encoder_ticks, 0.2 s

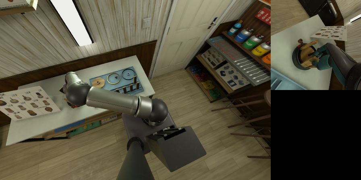R joints -62 73 -35 59 -96 -44 77, 504 534 174, 21 -2 -98, -12 99 -5, 7, tips 15 35 125, 24 57 126, 6 57 126, -10 43 56, -22 42 51. Torso joints 875. Base. Camera 0 136 919, 41 -15 -90, -35 -94 0
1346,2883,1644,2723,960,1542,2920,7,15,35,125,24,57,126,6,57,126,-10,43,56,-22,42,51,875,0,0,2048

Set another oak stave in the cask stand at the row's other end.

1412,2932,1639,2599,923,1434,3024,0,16,45,122,23,52,124,6,53,124,-10,43,56,-22,42,51,875,0,0,2048
